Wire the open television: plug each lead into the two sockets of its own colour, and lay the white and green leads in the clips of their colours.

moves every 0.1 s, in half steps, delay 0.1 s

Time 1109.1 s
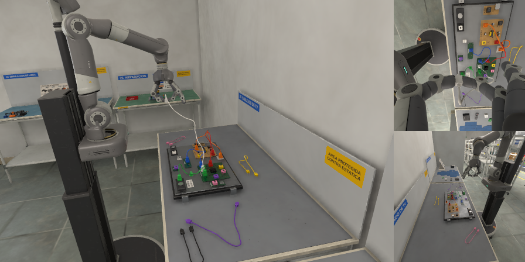C521 R451581579502600492600499509009t500482657i530596676m500514660r470596676e374481529

R438582544495488506500
R446584541496490505500
R456584538495492504500
R470586533496494501500
R482590529496498501500
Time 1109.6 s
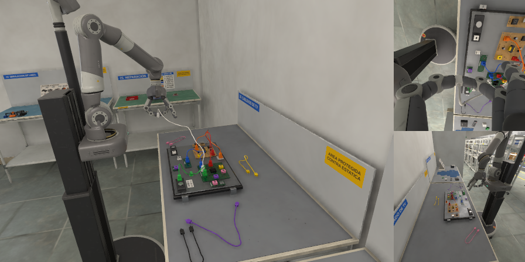C521 R436604591498599486598504519009t500482657i530596676m500514660r470595676e384482535

R488592524497500500500
R495592524497500500500
R503586520498500497500
R512578519499500496500
R522570519498498494500
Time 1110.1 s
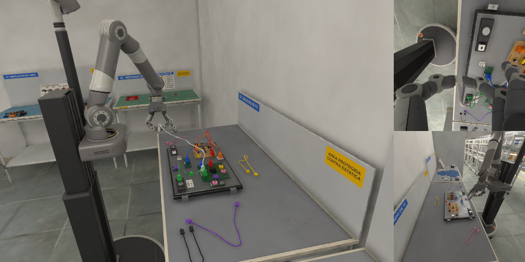C521 R435630597499598482598505519009t500482657i530596676m500514660r470595676e405487549

R533562517497500492500
R542554516498500491500
R545548513498500491500
R547548512497500490500
R545548513497500490500
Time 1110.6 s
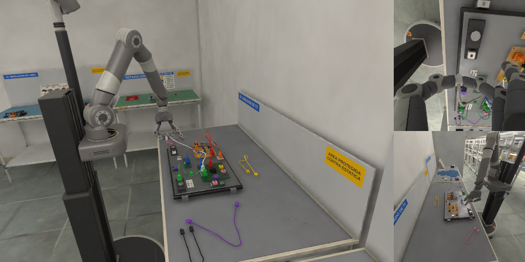C521 R445646602505597478598499520009t500482657i530596676m500514660r470595676e418497563

R540548513498500491500
R530548510500500493500
R520544507501500494500e521532527
R510538507
R504530502500500497500
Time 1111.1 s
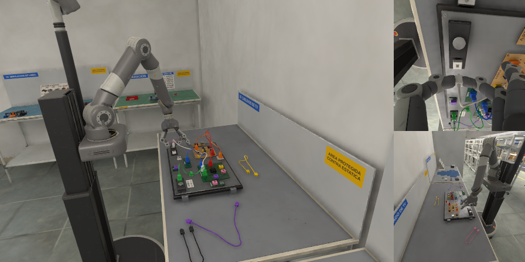C521 R453659605511597477598494519009t500482657i530596676m500514660r470595676e426507573

R501520502
R500512500
R500504500
R500500500
hold
hold
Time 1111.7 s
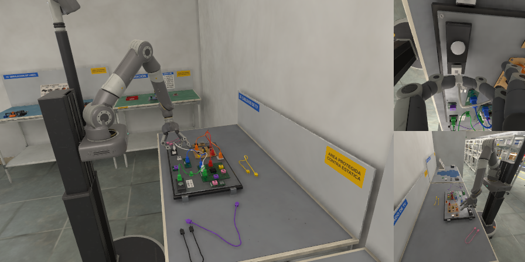C521 R454664605512597477598493520009t500482657i530596676m500514660r470595676e427511577

R497504500502500499500
R493508500
R494510499
R499508498
R500506497
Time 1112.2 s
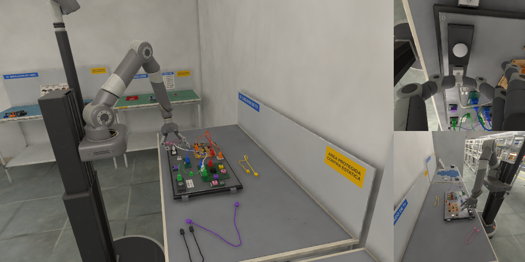C521 R453665605512597477598492520009t500482657i530596676m500514660r470595676e427511578

R499506496
R499506496
R502506499
R502508499
R502510499
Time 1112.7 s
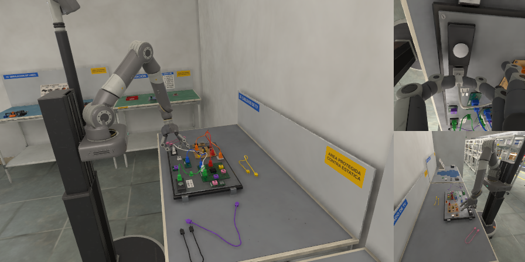C521 R453666605512597477598492520009t500482657i530596676m500514660r470595676e427512578

hold
hold
R500518497
R500526497
R502522496
R500516497
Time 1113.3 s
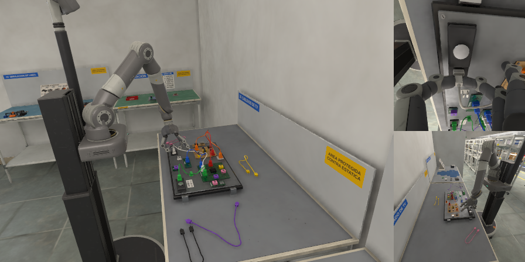C521 R453668605512597477598492519010t500482657i530596676m500514659r470595676e428513579

hold
hold
R500510497
R502506499
R500502500
R500498500
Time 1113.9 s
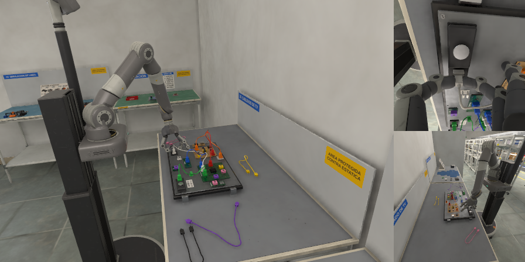C521 R453668605512597478598493519009t500482657i530596676m500514660r470595676e428513579

R500496500
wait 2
Rt500512493m500480488
Rt500499500m500499500
Rt500498500m500501500
Rt500497500m500502500
Rt500497499m500503499
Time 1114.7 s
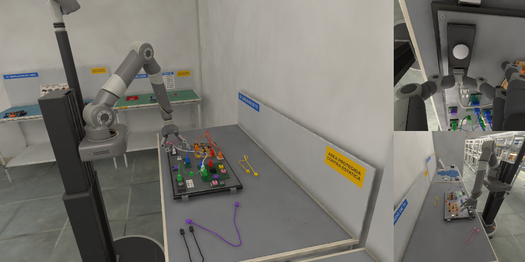C521 R453667605512597477598492519012t500480658i530596676m500515661r470595676e428513579

Rt500493500i500508496m500508499r500508496
Rt500494500i500517491m500508499r500518490
Rt500497500i500520487m500505500r500520488
Ri500519487r500518488
Rt500501500i500511491r500513490
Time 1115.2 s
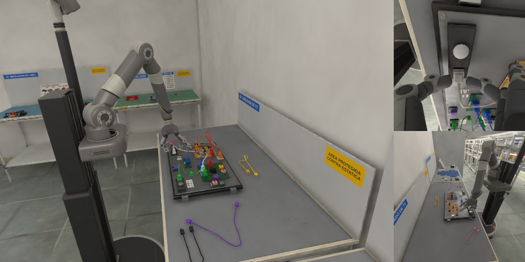C521 R453667605512597477598492519027t500474658i530611668m500523660r470610668e428512579

Ri500510491r500509493
Ri500505496r500506495
Ri500505496
Ri500503497
Ri500504496
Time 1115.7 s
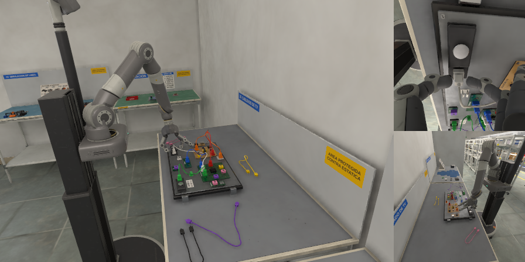C521 R453667605512597477598492519026t500474657i530620661m500523660r470624658e428512579

R498494504i500503497
R496482515
R495466524
R495450526501498502500
R495430524501496502500
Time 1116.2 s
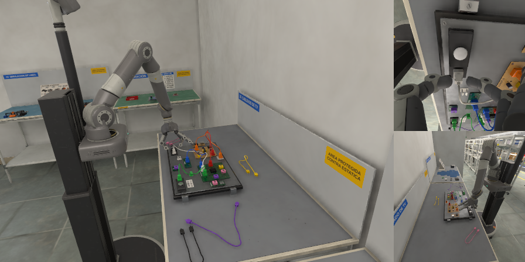C521 R452663608512597478598492520026t500475657i530624657m500523660r470624657e426511578

R497410520501494502500
R500396510503490500500
R503390500504484502500
R510400493506476505500
R518420487508464507500
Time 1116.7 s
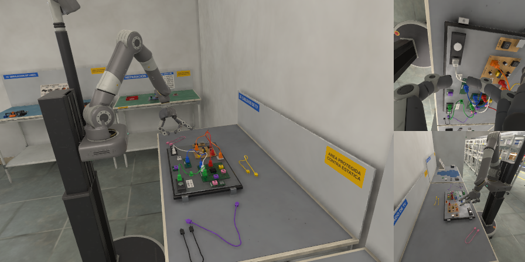C521 R452638612513597482596492528026t500475657i530624657m500523660r470624657e416497564

R528448481509454508500
R536474475510446513500
R541492471511440514500
R544498472509438516500e537502452
R542500473508440517500
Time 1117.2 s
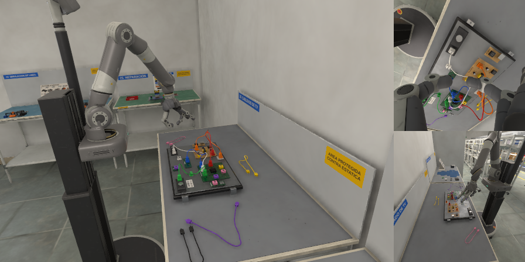C521 R459625607509600496574496568026t500475657i530625657m500523660r470624657e413490548

R542500473506442518500
R542502476506440518500
R543502475503438520500
R545502473500434520500
R545504473497434520500
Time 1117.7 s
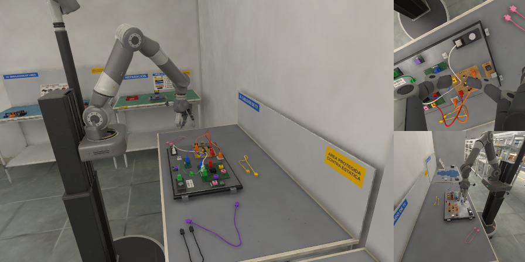C521 R471625600491600502524500597026t500475657i530625657m500523660r470624657e428496537

R543508475494436519500
R537528479495444516500
R528554487494454512500
R517580492493466508500
R509598496495478504500
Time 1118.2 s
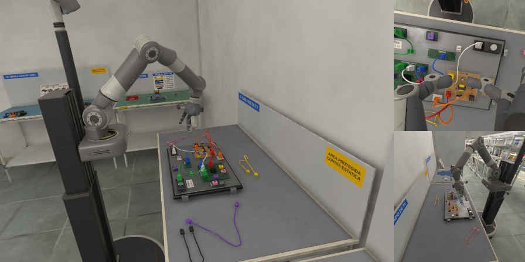C521 R481632593476597490468502595026t500475657i530625657m500523660r470624657e446509537

R503596498497486502500
R502582499498490501500
R502556499
R498532501
R500514500
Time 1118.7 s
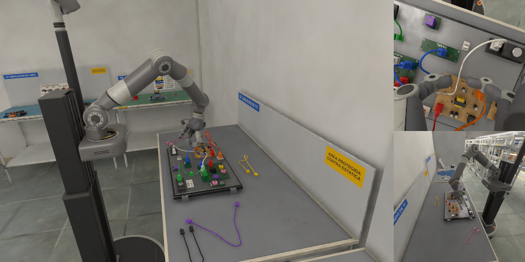C521 R482655593475595483455504589026t500475657i530625657m500523660r470624657e457524543

hold
hold
hold
R499516498500520500500e510514490
R500534500500538500500
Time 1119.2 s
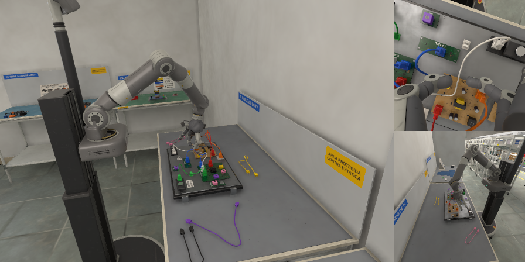C521 R482657593475596484457504590026t500475657i530625657m500523660r470624657e457524544

R502536499500528500500
R502526499500510500500
R498518501
R500512500
R500506500
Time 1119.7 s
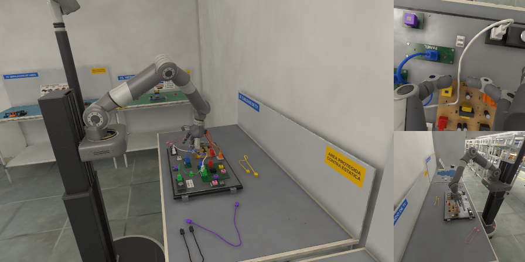C521 R482665593473595488473504596026t500475657i530625657m500523660r470624657e461530543

R500502500
hold
hold
Rt500505500m500495500
hold
Rm500495500
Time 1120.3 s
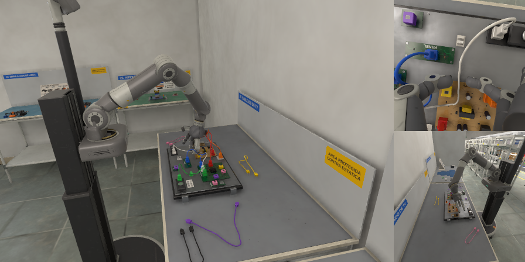C521 R482665593473595488473504596022t500476658i530625657m500521660r470624657e461530543

Rt500503500m500495500
Rt500503500m500495500
Rm500495500
Rt500503500m500495500
Rt500504500m500495500
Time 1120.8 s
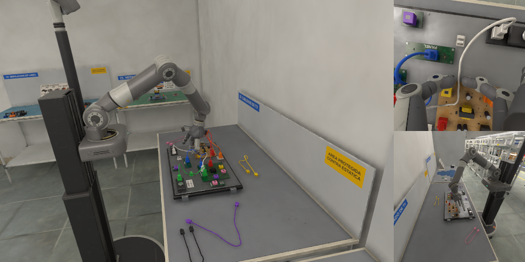C521 R482665593473595488473504596010t500481658i530625657m500514660r470624657e461530543

Rt500504500m500495500
Rt500504500m500495500
Rt500504500m500495500
Rt500505500m500495500
Rt500505500m500495500
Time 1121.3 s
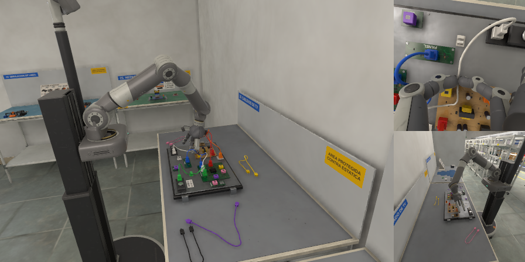C521 R482665593473595488473504596000t500486659i530625657m500508661r470624657e461530543

Rt500505499m500495499
Rt500502498m500496498
Rt500505496i500496503m500492495r500496503
Rt500507495i500493506m500489493r500493506
Ri500502498r500503498
Ri500503498r500504497
Ri500505496r500506495
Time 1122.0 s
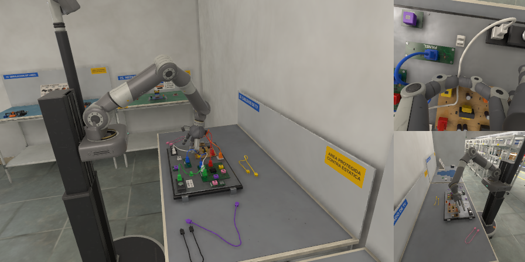C521 R482665593473595488473504596000t500487658i530622659m500506660r470622659e461530543

Ri500503497
Ri500502498r500502498
Ri500502498r500502498
Ri500502498r500502498
Ri500502498
Ri500502498r500502498
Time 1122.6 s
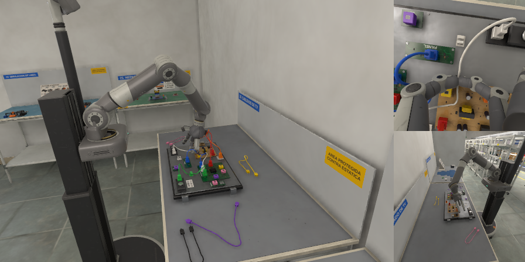C521 R482665593473595488473504596000t500487658i530625657m500506660r470628654e461530543

hold
Ri500502498
Ri500502498
hold
R490498500502502499500
R476494498504508492500
R463488498505512486500
R453484498506516485500
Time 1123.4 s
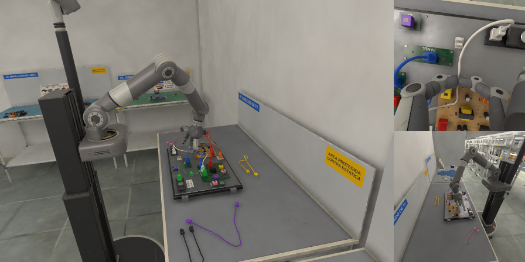C521 R480665593475596490476504597000t500487658i530625657m500506660r470629653e459527542

R452486496506522485500
R457490493506530485500
R463494488506542485500
R470498483508554487500
R471500479506560488500
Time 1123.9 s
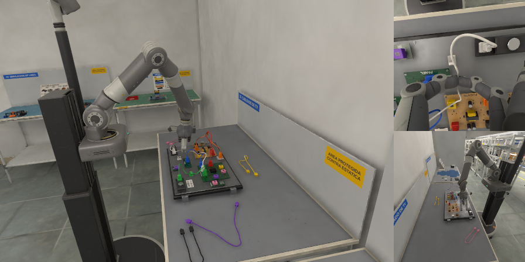C521 R469662591488599500503500600000t500487658i530625657m500506660r470629653e449513540

R473500478505562486500
R477502483502560486500
R484502485500556487500
R489504486496552488500e453482563
R496506488493552488500e456492568
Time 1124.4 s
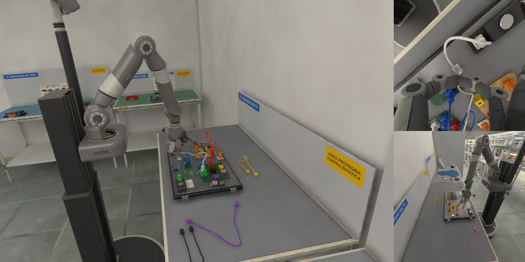C521 R462662586504600506556492582000t500487658i530625657m500506660r470629653e435503549

R501508492490552487500e460500570
R506508491486554488500
R508508491484556489500
R507506492486554491500
R507508492485548494500
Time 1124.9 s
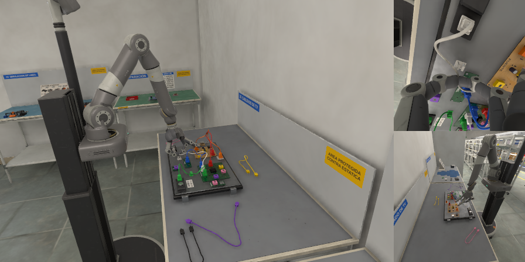C521 R463664583514599492589491544000t500487658i530625657m500506660r470629653e425503568

R507506492488536494500
R504504495492524496500
hold
R500500500497502500500
hold
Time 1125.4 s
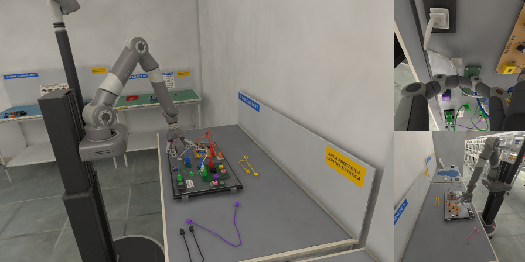C521 R464665581514597479598489517000t500487658i530625657m500506660r470629653e422507577

hold
R500504500500504500500
R503508500497510500500
R504512502497512500500
R501512502497512500500
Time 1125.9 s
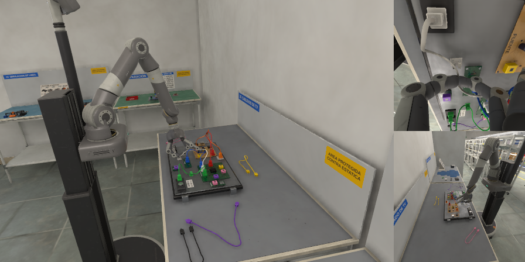C521 R464666581514596477599489513000t500487658i530625657m500506660r470629653e422508578

R502510499497510500500
R503506500497508500500
hold
hold
hold
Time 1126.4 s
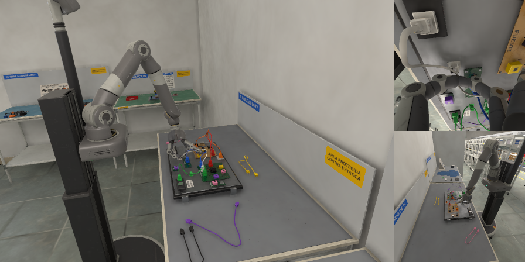C521 R465669581512596474599489505000t500487658i530625657m500506660r470629653e424511581

R500498503496500498500
R499496508492498496500
R498494514491496494500
R498492514488498494500
R500494510489498496500
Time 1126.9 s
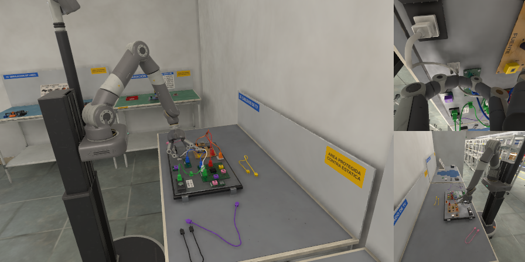C521 R465668583514594470599487507000t500487658i530625657m500506660r470629653e420512585

R499496508495498496500
R500498503498500497500
hold
R500500500
hold
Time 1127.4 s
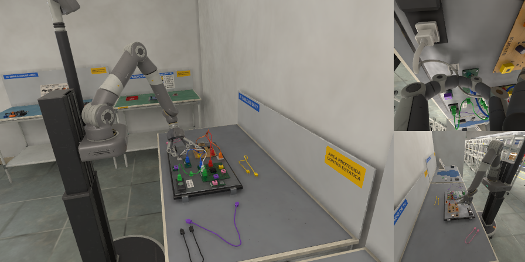C521 R465667584517592465598485509000t500487658i530625657m500506660r470629653e417513588

hold
R499504498498500501500
R499506496497500500500
R498508494497498500500
R498508494
R498508494501498502500
